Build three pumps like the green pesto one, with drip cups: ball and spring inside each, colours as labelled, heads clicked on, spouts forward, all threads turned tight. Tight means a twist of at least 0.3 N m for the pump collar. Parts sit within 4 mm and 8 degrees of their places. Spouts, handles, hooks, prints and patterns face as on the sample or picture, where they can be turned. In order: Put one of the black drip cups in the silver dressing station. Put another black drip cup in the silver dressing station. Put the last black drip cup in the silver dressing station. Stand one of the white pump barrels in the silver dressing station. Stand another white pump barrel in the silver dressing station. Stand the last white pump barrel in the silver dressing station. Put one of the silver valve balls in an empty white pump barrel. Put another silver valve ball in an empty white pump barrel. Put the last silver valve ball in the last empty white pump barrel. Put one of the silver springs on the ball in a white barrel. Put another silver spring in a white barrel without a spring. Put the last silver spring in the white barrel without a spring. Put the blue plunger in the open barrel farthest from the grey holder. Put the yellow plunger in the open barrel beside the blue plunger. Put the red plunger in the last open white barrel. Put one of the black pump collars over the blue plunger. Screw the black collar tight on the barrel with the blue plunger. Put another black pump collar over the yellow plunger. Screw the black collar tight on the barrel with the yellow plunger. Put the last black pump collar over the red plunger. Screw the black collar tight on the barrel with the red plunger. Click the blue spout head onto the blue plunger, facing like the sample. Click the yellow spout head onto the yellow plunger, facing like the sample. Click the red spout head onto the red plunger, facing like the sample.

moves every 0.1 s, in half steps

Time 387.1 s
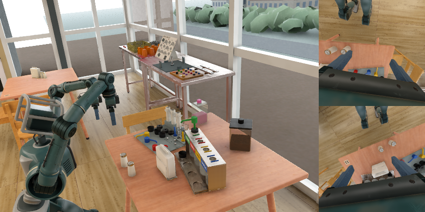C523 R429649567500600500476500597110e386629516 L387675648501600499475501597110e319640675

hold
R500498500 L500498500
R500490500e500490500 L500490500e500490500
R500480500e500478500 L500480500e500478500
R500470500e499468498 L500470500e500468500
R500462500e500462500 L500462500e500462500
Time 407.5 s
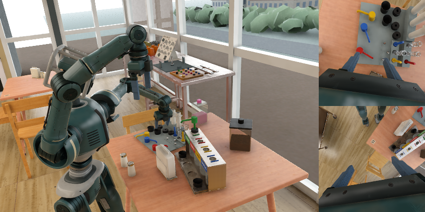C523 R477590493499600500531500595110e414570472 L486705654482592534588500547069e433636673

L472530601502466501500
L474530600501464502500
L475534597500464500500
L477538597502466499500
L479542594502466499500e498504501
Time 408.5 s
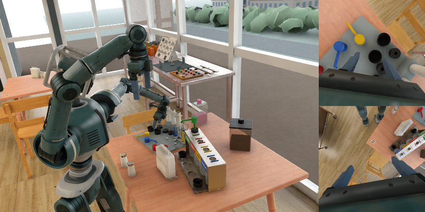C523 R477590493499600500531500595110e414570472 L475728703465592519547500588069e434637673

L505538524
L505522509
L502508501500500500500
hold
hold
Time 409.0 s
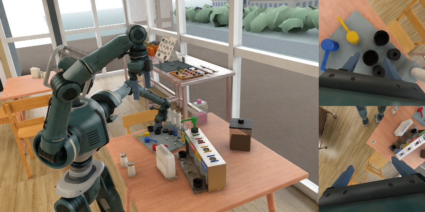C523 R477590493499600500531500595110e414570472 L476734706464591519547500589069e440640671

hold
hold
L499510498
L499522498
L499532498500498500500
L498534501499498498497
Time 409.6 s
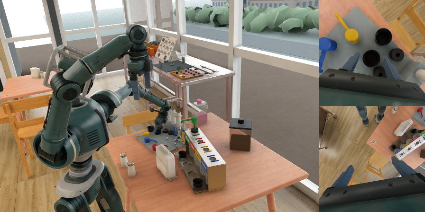C523 R477590493499600500531500595110e414570472 L476738706464592519546500589068e442641670

L500528500
L500520500500500500497
L501514498
L500508500500500500497
hold
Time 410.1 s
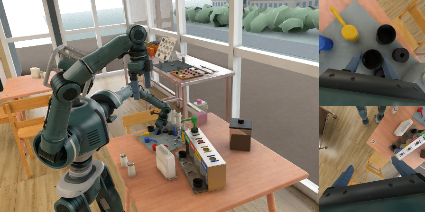C523 R477590493499600500531500595110e414570472 L476743706465592519546499589060e445643669

L500500500500500500497
hold
L500500500500500500497
hold
L500500500500500500497
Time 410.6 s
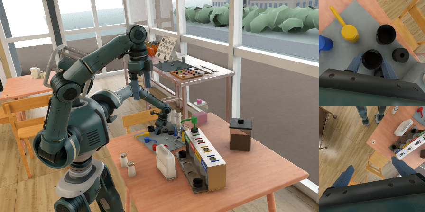C523 R477590493499600500531500595110e414570472 L476743706465592519546499589052e445643669

hold
L500500500500500500497
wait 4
L500486500
L499472498
L496458495500502500500
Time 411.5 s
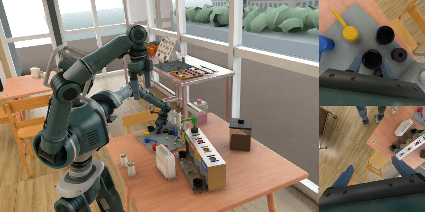C523 R477590493499600500531500595110e414570472 L476740706465592519546499589051e443642670

L495450485500506500500
L495438464500516500500
L501428443500528500500
L508430431500536500500
L513438425500538500500
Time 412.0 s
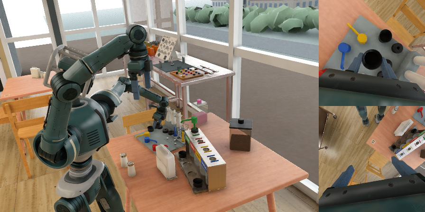C523 R477590493499600500531500595110e414570472 L476724695469592525561499579051e429634674

L515446420500538500500e474496504
L519452419500538500500
L522458416500540500500
L522462414501540502500
L526466413499538502500
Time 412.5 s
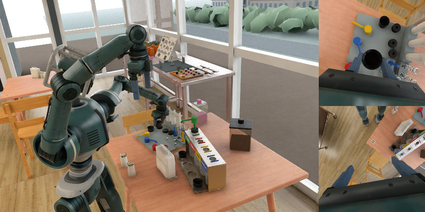C523 R477590493499600500531500595110e414570472 L481711673480592535585499552051e425633674

L526468413498538501500
L528470412500538500500
L529474410500538500500
L531478409500540500500
L531480409500540500500
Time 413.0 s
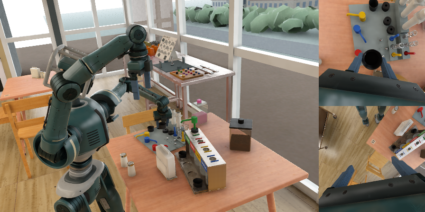C523 R477590493499600500531500595110e414570472 L489703649493592540598499519051e435636672

L532482407498538501500
L534486406498538501500
L535490408500538500500
L535492408500538500500
L537496407500540500500
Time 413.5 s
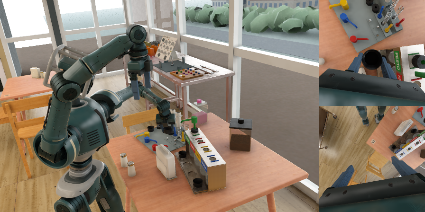C523 R477590493499600500531500595110e414570472 L497700624507592539599500483051e453642665

L538502407500540500500e575514452
L538508407500538500500
L541512408500538500500
L542520410500540500500
L542528412500540500500
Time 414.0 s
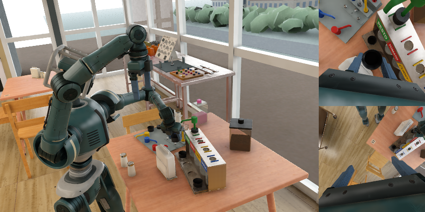C523 R477590493499600500531500595110e414570472 L508702600520592535586500449051e472647651

L541538414498538501500
L543546420498538501500
L541558429499540498500
L542566439499540498500
L540578452498538501500
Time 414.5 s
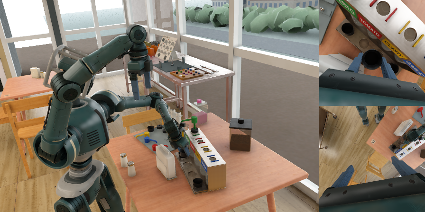C523 R477590493499600500531500595110e414570472 L519716580531592526563500422051e482654637

L539588463498536501500
L531588478499526498500
L524578491499516498500
L515554500
L509530501
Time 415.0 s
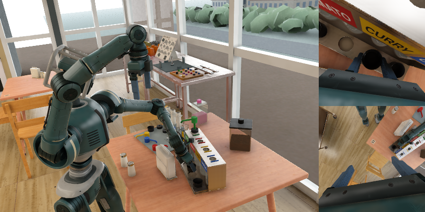C523 R477590493499600500531500595110e414570472 L527736574535592519546500411051e483662631

hold
hold
hold
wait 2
L501508502
L501518502
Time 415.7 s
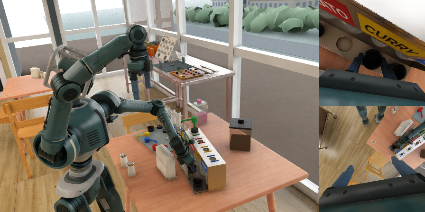C523 R477590493499600500531500595110e414570472 L527738575536592518546500411051e483662631

L500520500
L500516500498498501500
L498518501
L498520501500500500500
L499514498
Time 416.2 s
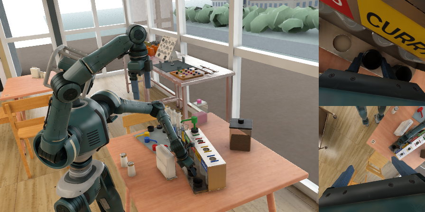C523 R477590493499600500531500595110e414570472 L527743575535592518547500412051e482665630

L502506499500500500510
hold
hold
L500500500
hold
hold
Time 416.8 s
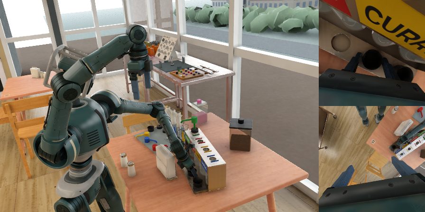C523 R477590493499600500531500595110e414570472 L527744575535592518547500412061e482665629

L500484500e503486503
L500466500
L498452501
L491446499500498500508
L484426503500494500500
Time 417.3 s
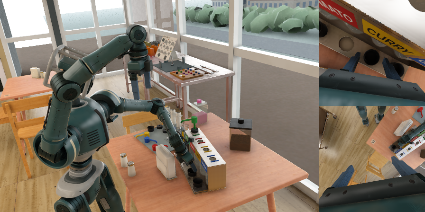C523 R477590493499600500531500595110e414570472 L526733575535592519548499412069e483660631

L476410509500490500500
L469400522500484500500
L460402535502478499500
L455412551502476501500
L453422566501474502500
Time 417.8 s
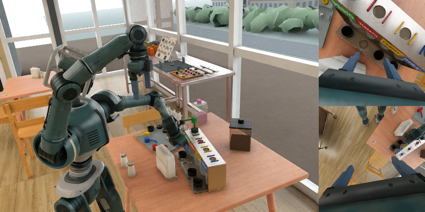C523 R477590493499600500531500595110e414570472 L516708583532592525562500421069e480651640

L451434580500474500500
L447446587500474500500
L447460594501474502500
L449470599501476502500
L450480603502476499500
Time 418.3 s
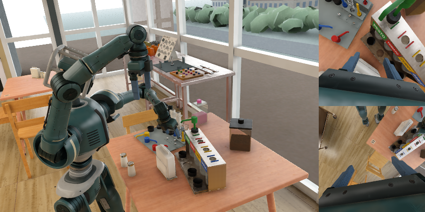C523 R477590493499600500531500595110e414570472 L503696607526592530578499437069e464644658

L449488606502474499500
L450494605501474502500
L452500604501476502500
L455506606500476500500
L455510606500476500500e391480525
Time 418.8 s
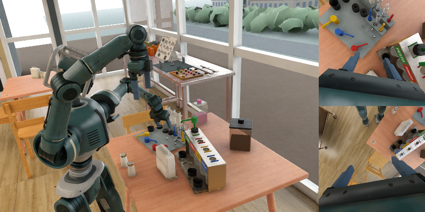C523 R477590493499600500531500595110e414570472 L490695635518592536590499456069e436636672

L455514606501476502500
L458516603500476500500
L459520605500476500500
L461524604500476500500
L461528604500476500500e437486492
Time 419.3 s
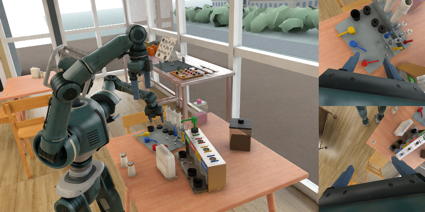C523 R477590493499600500531500595110e414570472 L479701663510592538597499477069e410631674

L462530602500476500500e445492492
L464534601500474500500e460494493
L464538601502474501500e474496496
L466540600502476499500e484498496
L468544600500476500500e496506499
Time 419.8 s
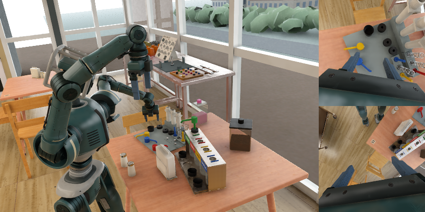C523 R477590493499600500531500595110e414570472 L469711690501592540600499500069e401629672

L470548599500476500500e507506502
L474554594500478500500e518512505
L475560591500478500500e525522507
L482564585500480500500
L492564569502486499500
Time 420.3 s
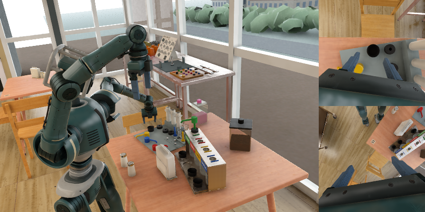C523 R477590493499600500531500595110e414569472 L462726715492592539598500520069e406633674

L500560548502492499500
L506542525
L505522509
L502508501
hold
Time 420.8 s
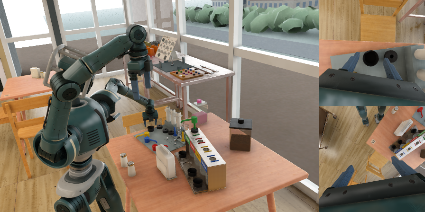C523 R477590493499600500531500595110e414569472 L463734720492591540598499522069e414636675

hold
hold
L499500498
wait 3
L500510500
L498520499498500501500
L499530498
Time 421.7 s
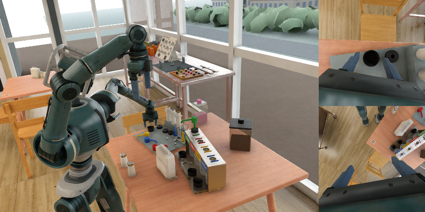C523 R477590493499600500531500595110e414569472 L463736719492592539598500522069e415637675

L502532499500500500497
L500528500500500500496e515510502
L500520500500500500497e510508499
L500514500e508504500
L500508500500500500497e506500500
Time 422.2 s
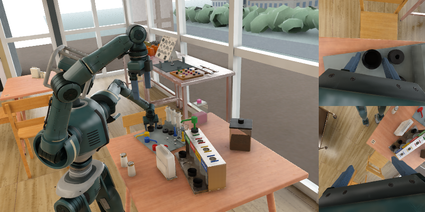C523 R477590493499600500531500595110e414570472 L463742719492592539598499522063e420639675

Le502500499
L500500500500500500497
hold
L500500500500500500497
hold
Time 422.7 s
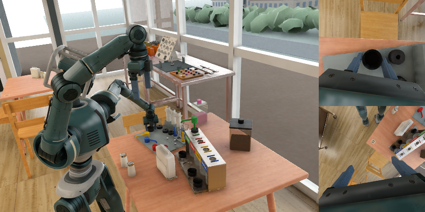C523 R477590493499600500531500595110e414570472 L463743719492592539598500522054e420639675

L500500500500500500497
hold
L500500500500500500497
hold
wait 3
L500488500
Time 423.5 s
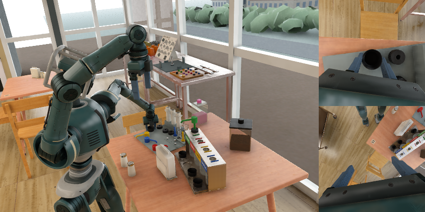C523 R477590493499600500531500595110e414570472 L463742719492592539598500522050e420639675

L499472498
L495460491500502500500
L494452481500504500500
L502438458500510500500e444480496
L509428434500516500500e439478493
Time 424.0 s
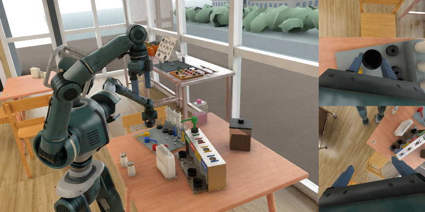C523 R477590493499600500531500595110e414570472 L463729713494592539599500517050e410635674

L519430417500522500500
L525440409500524500500
L531450403500526500500
L534456400500526500500e493494498
L536462399500526500500e504502501
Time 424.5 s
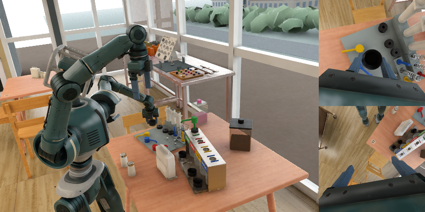C523 R477590493499600500531500595110e414570472 L470715688503592540600499494050e402630673

L540466398500526500500e522502504
L542470397500526500500e537502505
L542474397498524501500e545512505
Re501502502 L543478395498524501500
L545484394500526500500
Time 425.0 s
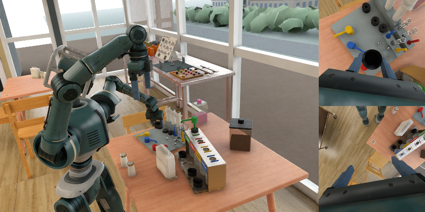C523 R477590493499600500531500595110e414570472 L481708660512592538596500471050e412632674

L548486396500526500500
L548492396500526500500
L550496397500526500500
L552502396500526500500
L553508398498524501500
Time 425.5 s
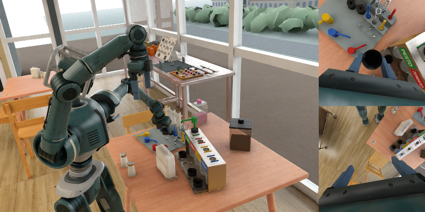C523 R477590493499600500531500595110e414570472 L495706632520592535586500449050e437637672

L553514400498524501500
L556522401500526500500
L557530405500526500500e596528446
L559544411500526500500e587526442
L559556419499526498500e574526442
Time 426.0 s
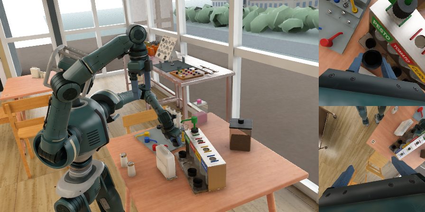C523 R477590493499600500531500595110e414570472 L510715608527592529572501431050e463645659

L557572434499526498500e560530444
L554582450498524501500
L542584473498516501500
L531576491500510500500
L519554500
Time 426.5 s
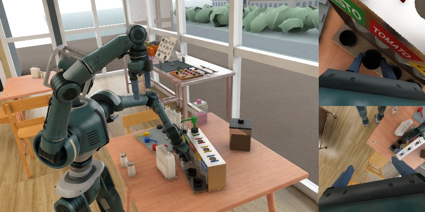C523 R477590493499600500531500595110e414570472 L521735598531592525561501420050e474654647

L509528501
L502510501
hold
hold
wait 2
L500508500499498498500
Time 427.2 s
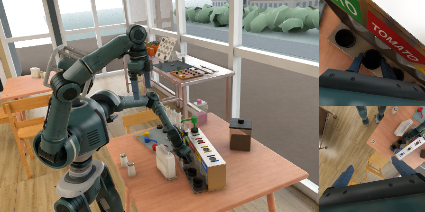C523 R477590493499600500531500595110e414570472 L522737599532592525561500420050e474655646

L502516499
L502518499
L500516500
L500518500
L500520500
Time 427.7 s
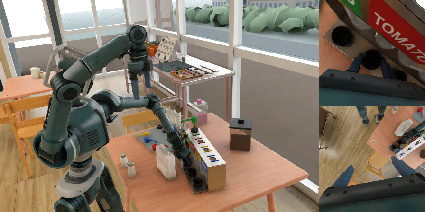C523 R477590493499600500531500595110e414570472 L522742599532591525561500421050e475657645

L500514500
L500506500500500500511
hold
hold
hold
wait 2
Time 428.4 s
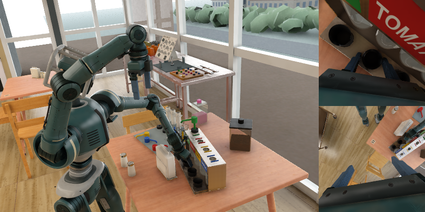C523 R477590493499600500531500595110e414570472 L522743599532591525561500421061e475658644

L500484500
L500470500
L498462501
L490460503500498500492
L476448505
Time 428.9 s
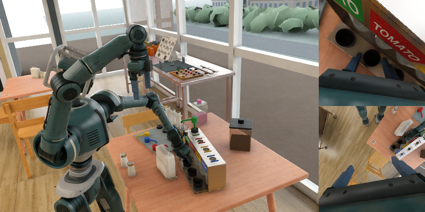C523 R477590493499600500531500595110e414570472 L521736599532591525562500421056e474655647

L462434507
L451420517500498500500
L447414531
L449416545500496500500
L452420556
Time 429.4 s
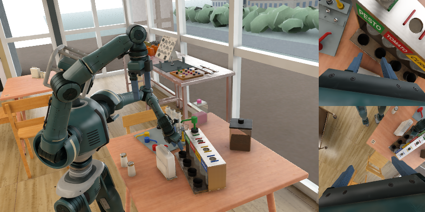C523 R477590493499600500531500595110e414570472 L509716605532591525563499422053e464647658

L460428569501496502500
L466434579501496502500
L470442588
L477450595500496500500
L484458599
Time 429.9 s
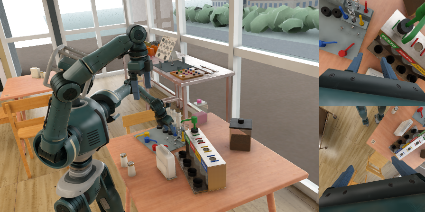C523 R477590493499600500531500595110e414570472 L500699626531592525565499424053e439638671

L490466603502496499500e402490521
L493472607502496499500e408498513
L497478607
L502484608501496502500
L506488609
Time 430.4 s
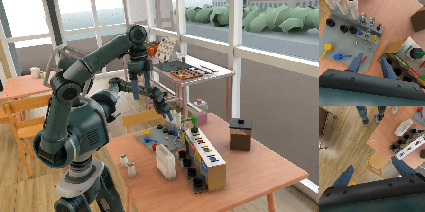C523 R477590493499600500531500595110e414570472 L499692654530592527568499426053e416636675

L510494610500496500500e464498498
Re500502500 L514498609e477504499
L518502607500496500500e494504500
L522508608e504500501
L526516605502496499500e517502501
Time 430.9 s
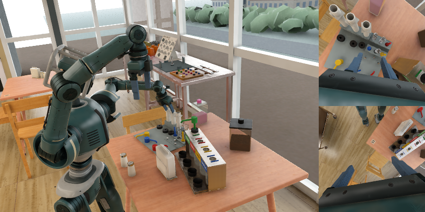C523 R477590493499600500531500595110e414570472 L502691683529592527570499428053e412636675

L531520603e530504501
L540530597500498500500e546506501
L548538588500498500500e563512500
L549542565e568510496
L546540540502498499500
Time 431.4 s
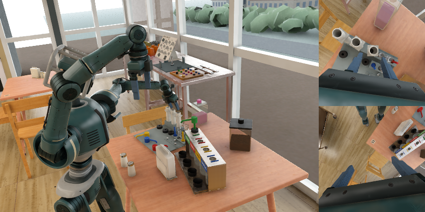C523 R477590493499600500531500595110e414570472 L512700707528592528571499430053e425638674

L531530520
L518516505
L506506500
hold
hold
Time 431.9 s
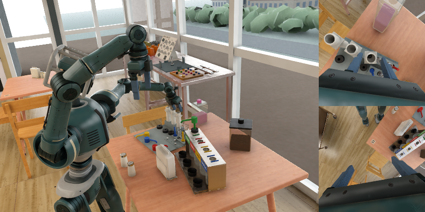C523 R477590493499600500531500595110e414570472 L517704710529591529572499431053e431638673

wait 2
L499510498
L499520498
L501530498
L500532500500500500488
L500528500
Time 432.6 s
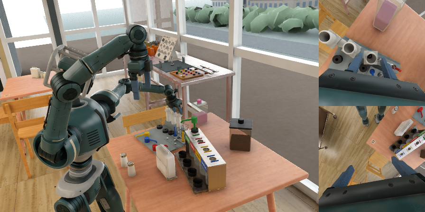C523 R477590493499600500531500595110e414570472 L517709710529591529572499431049e432638673

L500520500
L499512498
L499508498
hold
hold
